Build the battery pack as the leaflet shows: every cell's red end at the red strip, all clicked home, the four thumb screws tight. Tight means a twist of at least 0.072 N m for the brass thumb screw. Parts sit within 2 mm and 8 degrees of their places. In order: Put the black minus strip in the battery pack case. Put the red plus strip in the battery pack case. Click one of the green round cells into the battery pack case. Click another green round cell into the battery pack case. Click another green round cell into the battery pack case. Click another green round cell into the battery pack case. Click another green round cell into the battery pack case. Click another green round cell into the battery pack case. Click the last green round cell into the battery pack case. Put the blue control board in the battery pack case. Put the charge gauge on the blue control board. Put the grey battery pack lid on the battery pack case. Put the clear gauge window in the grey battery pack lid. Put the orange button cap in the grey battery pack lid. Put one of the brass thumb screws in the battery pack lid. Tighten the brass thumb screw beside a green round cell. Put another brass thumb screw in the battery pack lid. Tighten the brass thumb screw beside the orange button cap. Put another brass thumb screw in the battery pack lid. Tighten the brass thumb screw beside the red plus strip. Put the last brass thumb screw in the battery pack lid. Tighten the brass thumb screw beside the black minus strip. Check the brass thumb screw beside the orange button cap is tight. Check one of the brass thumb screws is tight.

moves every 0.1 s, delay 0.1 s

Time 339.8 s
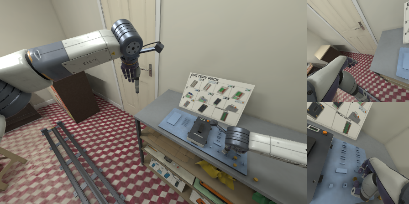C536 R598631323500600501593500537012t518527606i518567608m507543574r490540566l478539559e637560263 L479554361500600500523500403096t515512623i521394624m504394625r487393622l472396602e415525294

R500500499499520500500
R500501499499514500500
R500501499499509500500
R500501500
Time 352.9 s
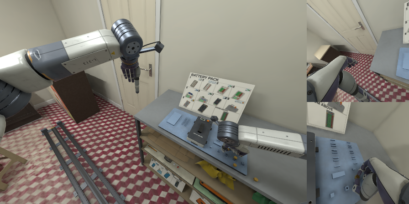C536 R598630322500600500599500515002t518534606i518557608m507545563r490543556l478541551e636558269 L479554361500600500523500403096t515512623i521394624m504394625r487393622l472396602e415525294

R497480502500491500500
R494486504500485500500
R492493505500478500500
R490497506500472500500
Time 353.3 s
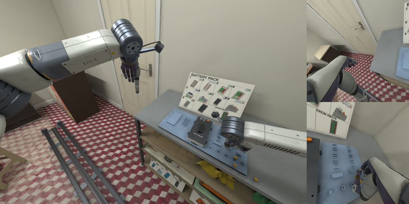C536 R597623323501600500596499529002t518534606i518557608m507545563r490543556l478541551e636558265 L479554361500600500523500403096t515512623i521394624m504394625r487393622l472396602e415525294

R489500507500468500500e504504477
R488500507500465500500e504504474
R488500508500464500500e504504472
R488499508500463501500
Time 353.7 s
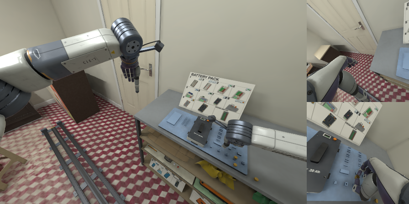C536 R593622326501600499574500567002t518534606i518557608m507545563r490543556l478541551e638558257 L479554361500600500523500403096t515512623i521394624m504394625r487393622l472396602e415525294

R487500508501463501500
R487500507501463501500
R487500508501463500500
R488500508500463500500e500501483
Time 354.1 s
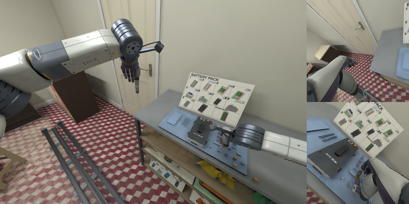C536 R588622329501600500534500594002t518534606i518557608m507545563r490543556l478541551e639559248 L479554361500600500523500403096t515512623i521394624m504394625r487393622l472396602e415525294

R488500508500463501500
R487500508500464501500
R487500508500464501500
R487500508500463501500
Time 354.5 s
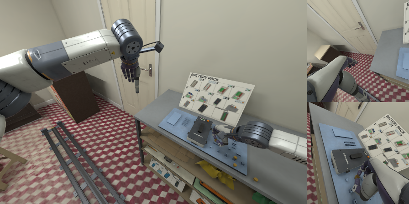C536 R583622332501600500485500599002t518534606i518557608m507545563r490543556l478541551e639558246 L479554361500600500523500403096t515512623i521394624m504394625r487393622l472396602e415525294

R488500509500463501500
R488500509501463501500
R488500509501464501500
R487500508500463500500
